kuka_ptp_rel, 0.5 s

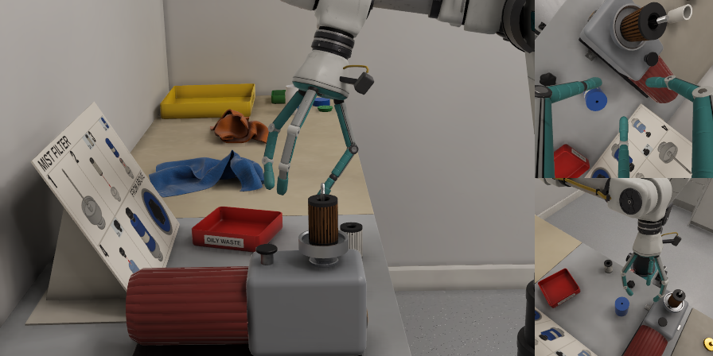R joints 103 13 -88 101 -99 77 -100, 489 174 212, 31 26 -91, 93 14 35, 77, tips 0 -45 200, 39 22 199, -39 22 199. Torso joints 310. Camera 508 1304 577, 1 -96 -30, -100 0 -3

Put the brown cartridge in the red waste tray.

PTP_REL {A1 3.80, A2 -9.59, A3 4.31, A4 -7.82, A5 4.52, A6 2.03, A7 -4.85}
